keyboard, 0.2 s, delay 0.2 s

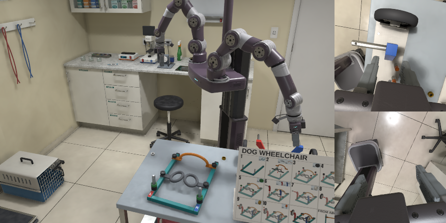R -63 563 1969, 0 100 0, -22 0 97, 94. L 624 743 1139, 20 98 -6, -30 0 -95, 42. Base. Camera 898, -1 44 90, 100 2 0

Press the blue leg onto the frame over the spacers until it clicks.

L> d1 f14
